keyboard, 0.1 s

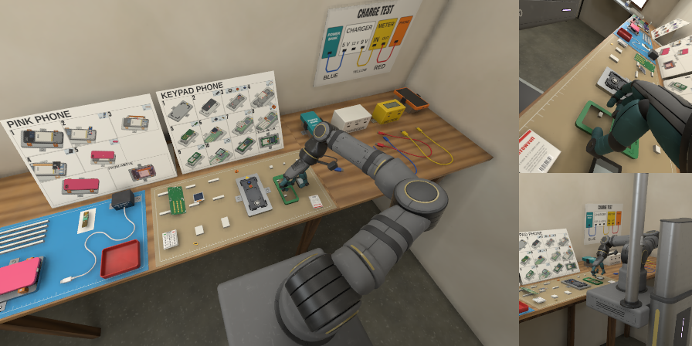R 118 653 448, 8 97 -21, -97 3 -24, 25, tips 13 13 91, 14 65 92, 6 36 62. Base. Camera 692, 0 78 62, 100 0 0

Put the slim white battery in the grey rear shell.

> d18 f3 s6 k1
